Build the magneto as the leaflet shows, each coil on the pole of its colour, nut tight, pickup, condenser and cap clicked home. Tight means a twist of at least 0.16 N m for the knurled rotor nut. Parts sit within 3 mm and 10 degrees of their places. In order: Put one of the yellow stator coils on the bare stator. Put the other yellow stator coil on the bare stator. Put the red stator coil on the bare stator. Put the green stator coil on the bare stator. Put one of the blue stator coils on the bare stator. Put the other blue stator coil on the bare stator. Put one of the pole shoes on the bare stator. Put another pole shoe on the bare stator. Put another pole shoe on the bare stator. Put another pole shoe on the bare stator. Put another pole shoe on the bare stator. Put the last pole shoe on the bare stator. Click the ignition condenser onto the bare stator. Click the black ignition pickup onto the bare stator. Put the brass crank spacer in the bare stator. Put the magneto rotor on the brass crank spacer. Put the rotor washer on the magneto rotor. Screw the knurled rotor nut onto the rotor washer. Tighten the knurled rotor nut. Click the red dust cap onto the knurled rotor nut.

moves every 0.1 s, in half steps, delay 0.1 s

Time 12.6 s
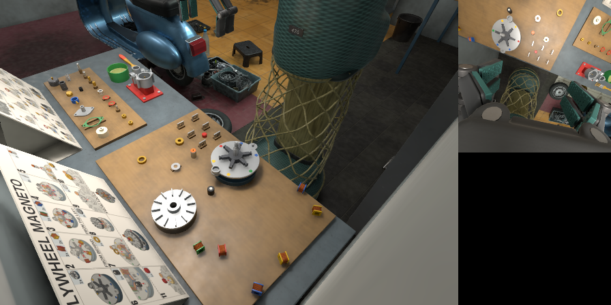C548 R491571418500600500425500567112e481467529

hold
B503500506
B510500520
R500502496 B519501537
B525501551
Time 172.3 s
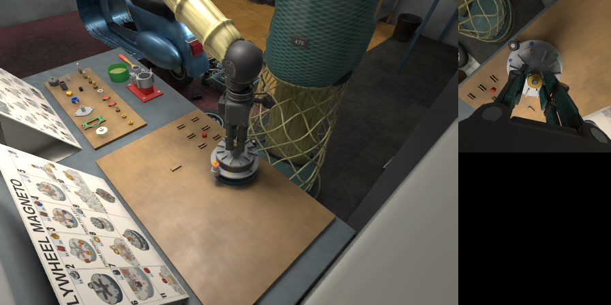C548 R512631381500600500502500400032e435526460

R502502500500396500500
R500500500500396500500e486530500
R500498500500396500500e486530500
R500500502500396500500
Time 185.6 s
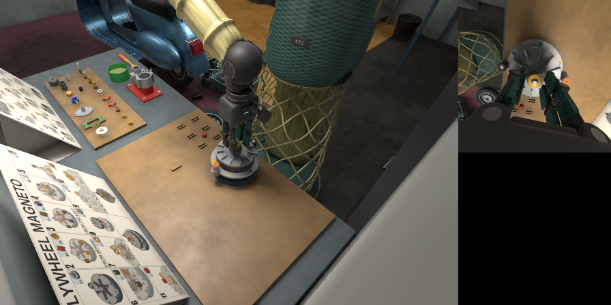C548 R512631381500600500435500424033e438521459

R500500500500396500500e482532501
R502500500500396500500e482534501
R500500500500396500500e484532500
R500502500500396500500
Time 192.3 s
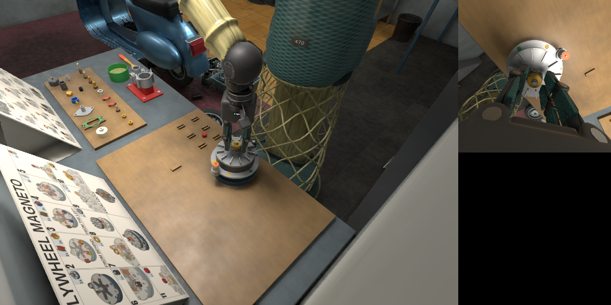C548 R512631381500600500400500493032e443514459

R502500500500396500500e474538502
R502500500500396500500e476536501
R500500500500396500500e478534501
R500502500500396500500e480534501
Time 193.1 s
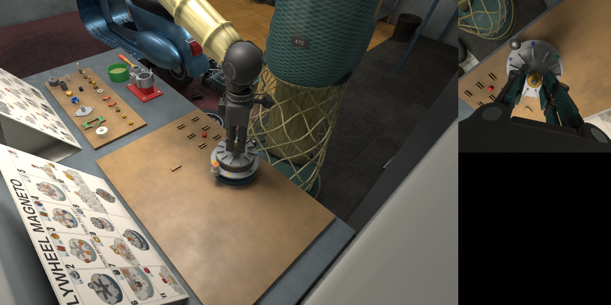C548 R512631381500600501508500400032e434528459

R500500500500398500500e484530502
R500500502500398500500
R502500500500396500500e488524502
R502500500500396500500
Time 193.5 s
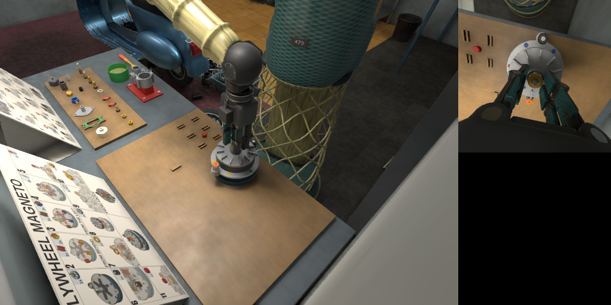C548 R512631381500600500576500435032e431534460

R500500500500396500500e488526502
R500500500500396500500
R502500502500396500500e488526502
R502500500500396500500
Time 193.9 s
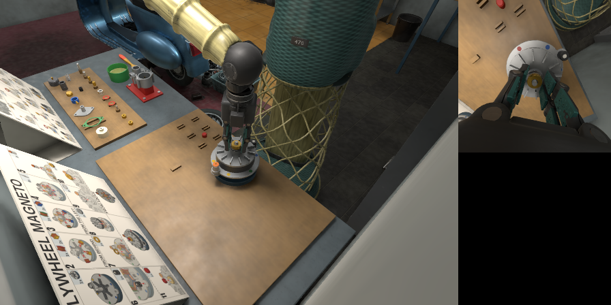C548 R512631381500600500598500518032e429539460

R500500498500410500500e492518501
R500500500500436500500
R502500502500462500468
R502500500500484500500
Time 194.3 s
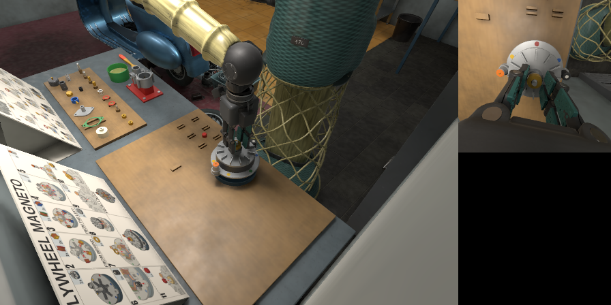C548 R512631381500600500583500555027e428541460

hold
hold
hold
hold
R502500500500524500500e500500500
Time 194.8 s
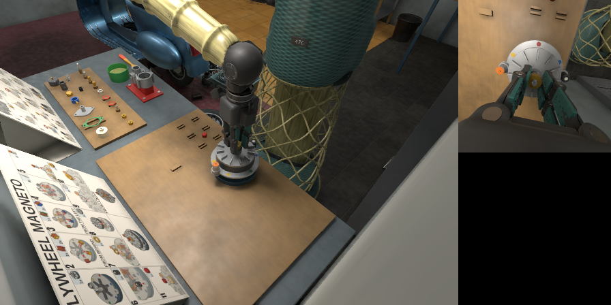C548 R512631381500600500582500557024e428541460

R502500500500552500500
R502500500500578500500e504488499
R502500500500594500500
R502500500500602500500e506482501
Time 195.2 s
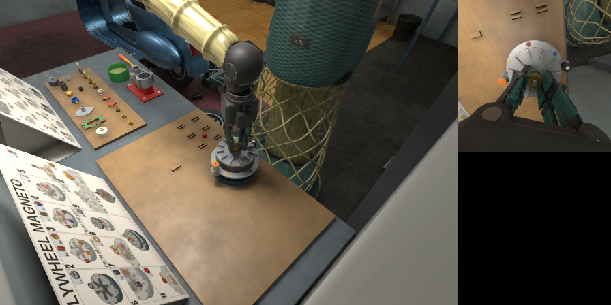C548 R512632381500600500600500506024e429539460

R502500500500602500500
R500500500500602500500e506480501
R500500500500604500500
R500500500500604500500e508478501
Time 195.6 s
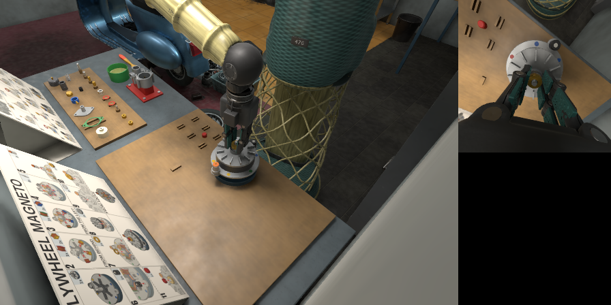C548 R512632381500600500575500434024e431534459

R500500500500604500500
R500500500500602500500e510476501
R500500500500602502500e512476498
R500498500500604502500
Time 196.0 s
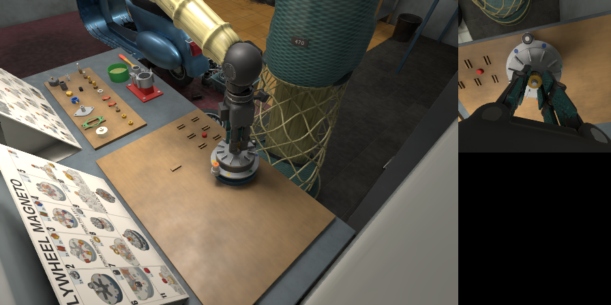C548 R512632380500600500507500400024e434529459

R500498500500604500500e516470500
R500498500500604500500e514472500
R500498502500602502500e518470497
R500498502500602502500
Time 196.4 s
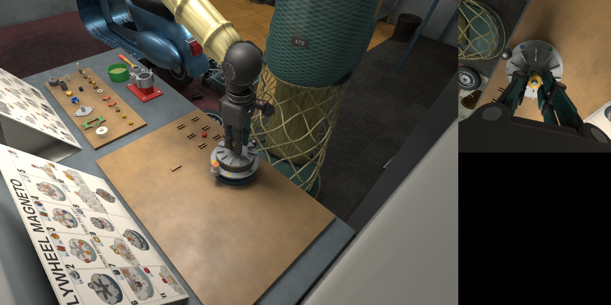C548 R512632380500600500435500424024e437522459

R500498502500604500500e522466499
R500498502500604500500
R500498502500604500500e528464498
R500498502500606500500
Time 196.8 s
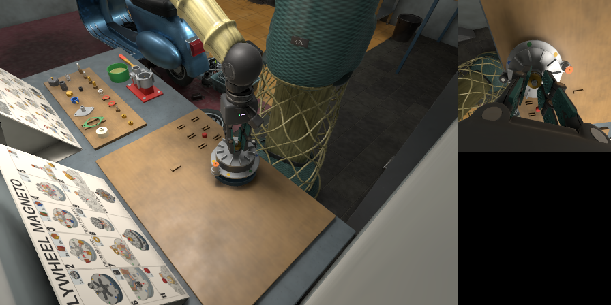C548 R512632380500600500400500492024e443515458

R500498502500608500500e532460497
R500498502500608500500
R500498500500602500500e538458495
R500498500502588500500
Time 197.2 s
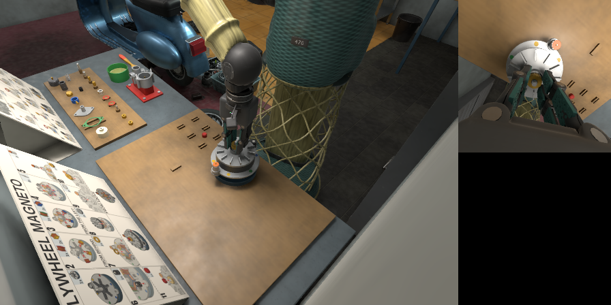C548 R512632381500600500425500566024e451506457

R500498500500574500500e532470497
R500498500500564500500
R500498500500556500500
R500498500500546502500e526478496
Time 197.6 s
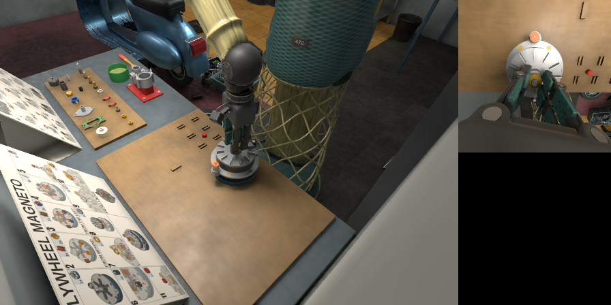C548 R512632381501600500464500593024e457499457

R500498500500536502500
R500498500500520500500
hold
hold
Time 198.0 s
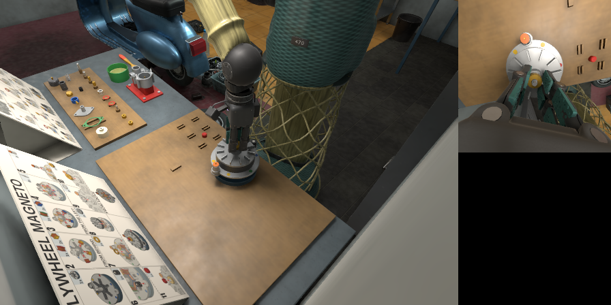C548 R512632381500600500479500598024e459498456

R500498500500502500510
R500498500500502500507
hold
hold
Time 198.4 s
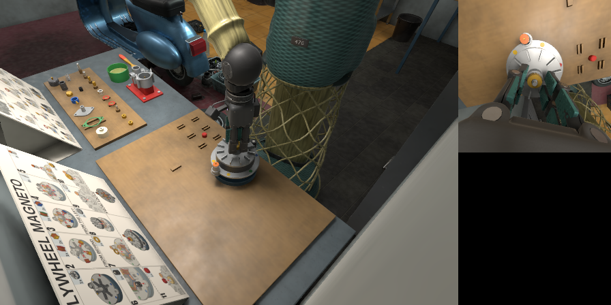C548 R512632381500600500480500598031e459498457

hold
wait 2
R500482502
R499466504500494500500
R485462524500472500500e467494541
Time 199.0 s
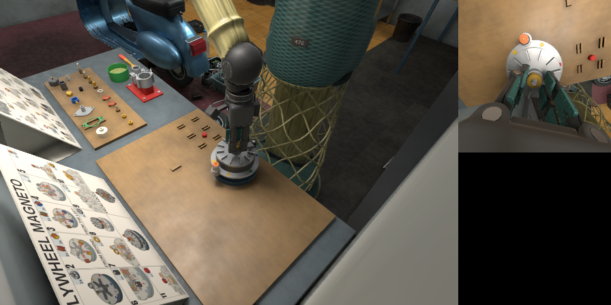C548 R512628381500600500479500598031e459496459

R466472545500446500500e439508557
R450500562500424500500e420526564
R444528573500412500500e416542560
R444542575500410500500e416550562
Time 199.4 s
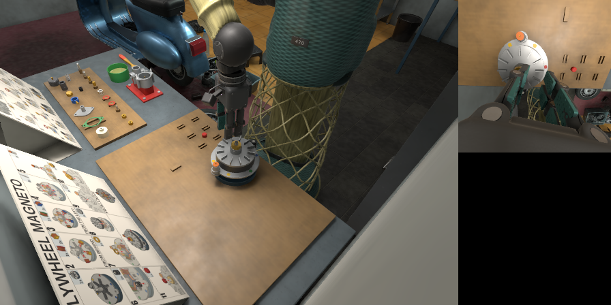C548 R504627392500600500439500579031e443501472

R444542575500408502500e422550564
R444544575502410502500e428552565
R447546570502416500500e438550561
R461554552500436500500e455546539
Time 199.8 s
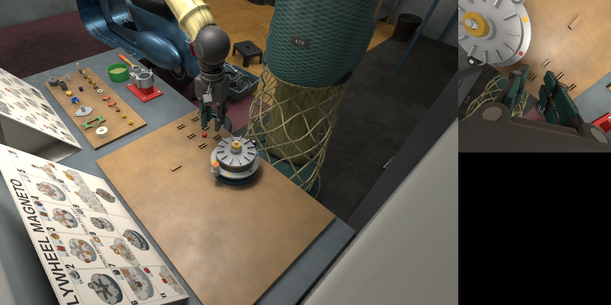C548 R492636408500600500403500523031e428512487

R475562534500456502500e473540510
R490552516502478502500e488528490
R497536507
R500516502
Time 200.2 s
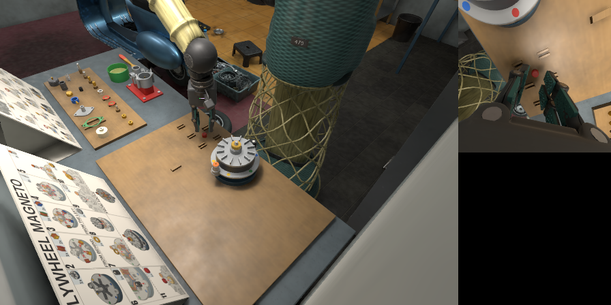C548 R487648414500600500400500495031e424519487

R502504500500500500500
R502500500
hold
hold
hold
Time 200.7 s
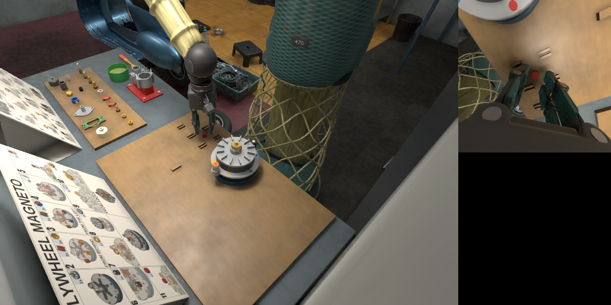C548 R487649415500600501400500495031e424519486

R500512498
R500526498
R502530498
R500524500
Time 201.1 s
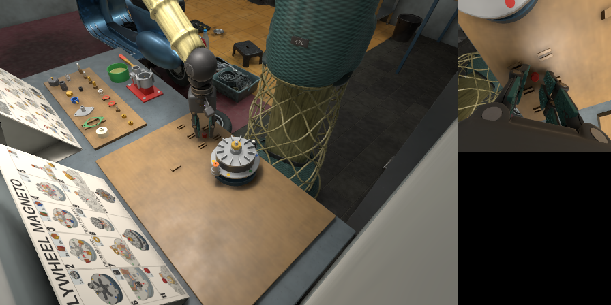C548 R487654414500600501400500495031e424521483

R500512500498500500500
Re496508501
R502500500
R500500500500500500469
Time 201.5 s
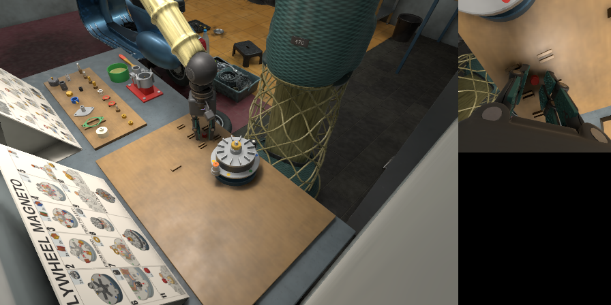C548 R487655414500600500400500495031e424522483

hold
R502500502
hold
hold
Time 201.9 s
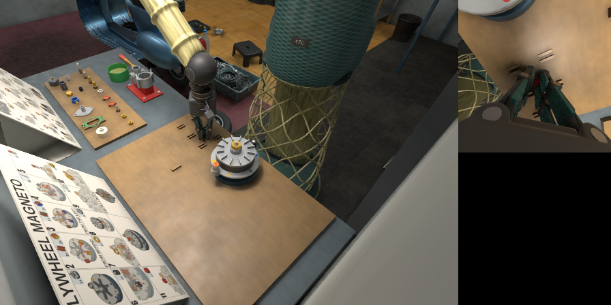C548 R487655414500600500400500495012e424522483

hold
R500478498
R503454495
R514424484500498500500e511466519
R527406466500494500500e520460509
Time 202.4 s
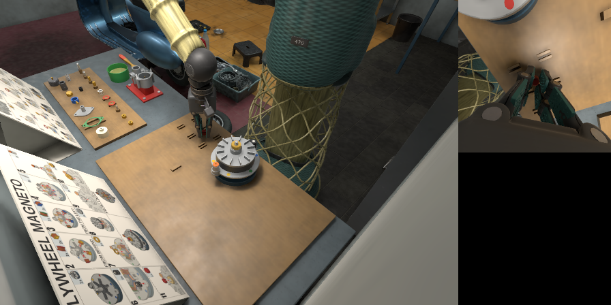C548 R488649414500600500400500495012e425517486

R546412439502490500500e535462475
R561430421502488500500e546472441
R570444407500486500500e552480424
R572452407500486500500e554486422
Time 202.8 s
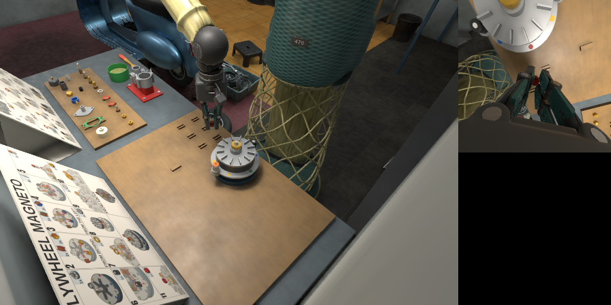C548 R498631400500600500401500488012e434510476

R567456416500488500500e551492430
R558464425498490500500e544496441
R537486450498492498500
R519510475
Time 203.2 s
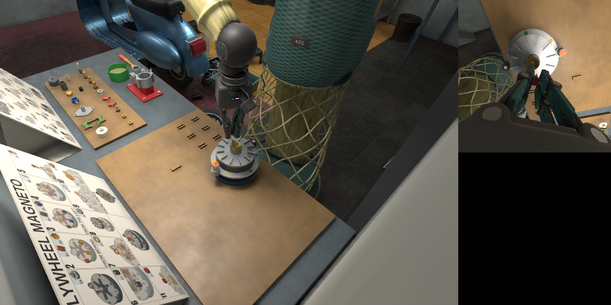C548 R512623381500600501402500479012e443509463

R505516493
R500510500
hold
R502502500
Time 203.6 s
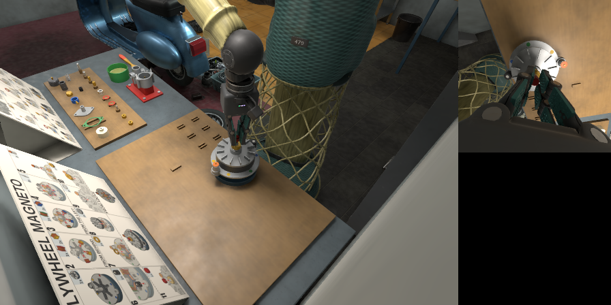C548 R512625380500600500402500478012e444511461

hold
hold
hold
hold
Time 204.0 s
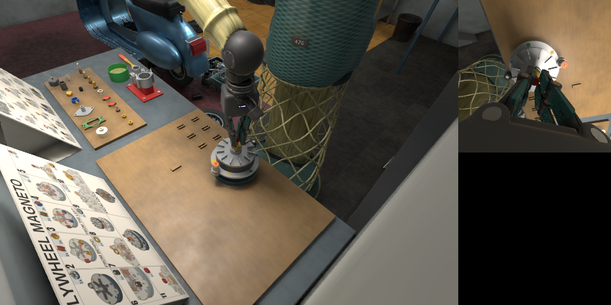C548 R512625380500600500402500478012e444511461

hold
R500504502
R500508502
R500508502
R500506502
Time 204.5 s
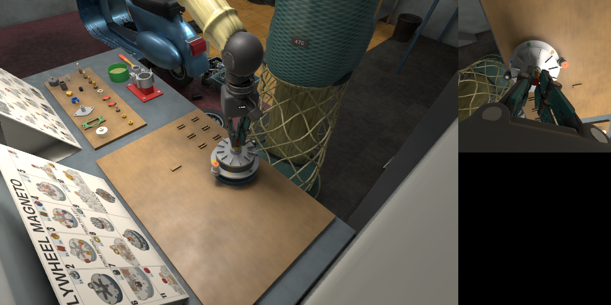C548 R512627381500600500402500478012e444511461

R500504500
R500504498
R502504500
R502504502
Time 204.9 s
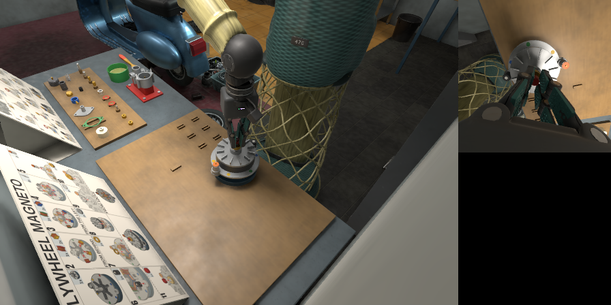C548 R512627381500600500402500478012e444511460

R500506502
R500508500
R500510500
R500512500
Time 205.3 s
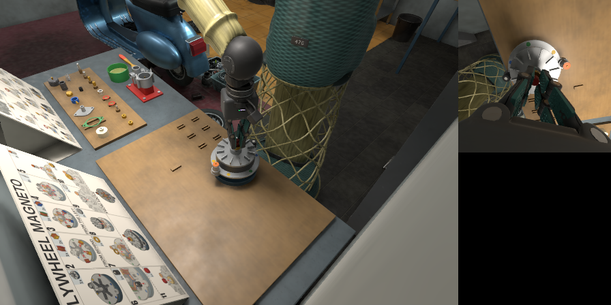C548 R512628381500600500402500478012e444511460

R500514500
R500514500
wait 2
R500504500
R500496500e496502503
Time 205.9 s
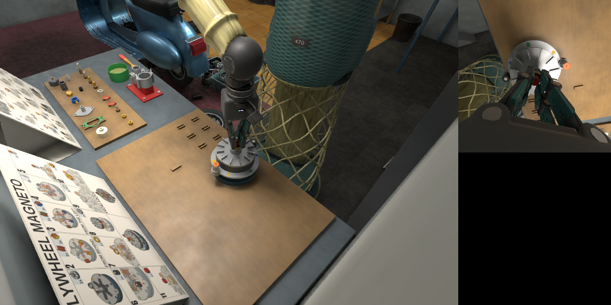C548 R512629381500600500402500478012e444511460

R500494500e496502503
Re498500502
hold
hold
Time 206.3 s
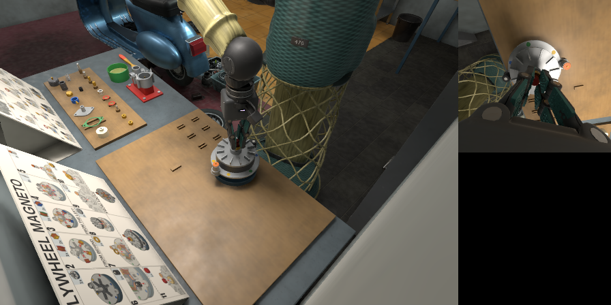C548 R512629381500600500402500478012e444512460

R500496500500500500510
R500498500500500500507
hold
hold
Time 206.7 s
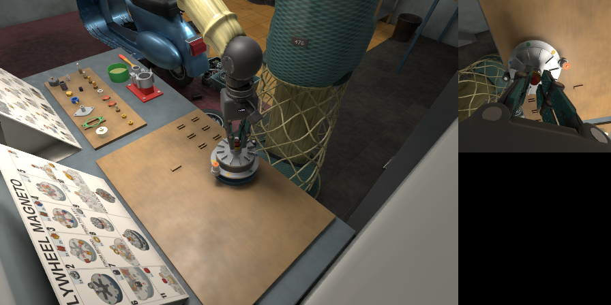C548 R512628381500600500402500478019e444512460

hold
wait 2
R500478500
R503452504
R507422523e496464541
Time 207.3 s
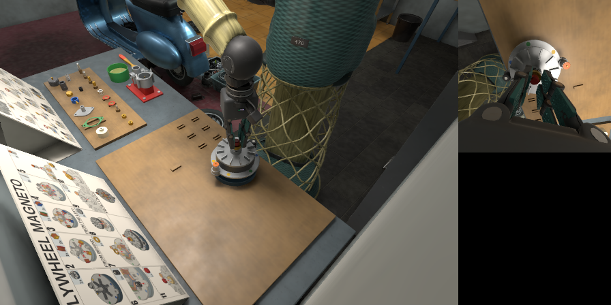C548 R512625380500600500402500478019e444509462

R515406546500500500540e492454558
R520416570500500500540e491454564
R526442581500500500540e492460560
R521464566e494474545
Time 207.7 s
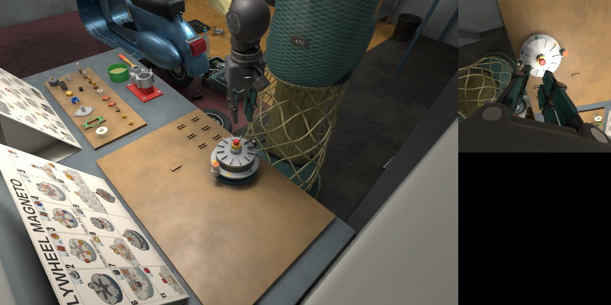C548 R516608392500600500402500478048e442500475

R514480542e498486527
R507492519
hold
hold
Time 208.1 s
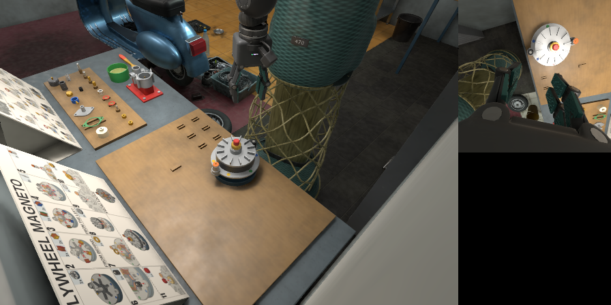C548 R518604400500600499402500478060e442498479

hold
hold
hold
hold
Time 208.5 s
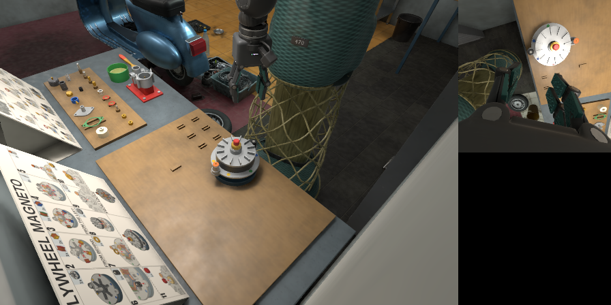C548 R518604400500600500402500478060e442498479

hold
hold
hold
hold
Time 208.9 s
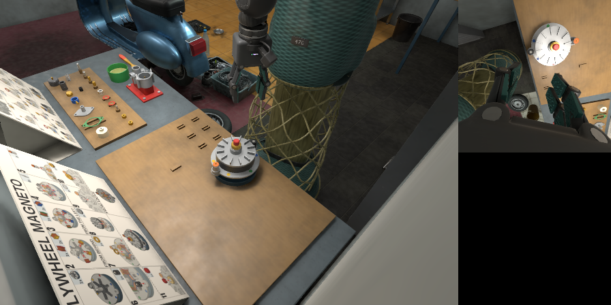C548 R518604400500600500402500478060e442498479

done
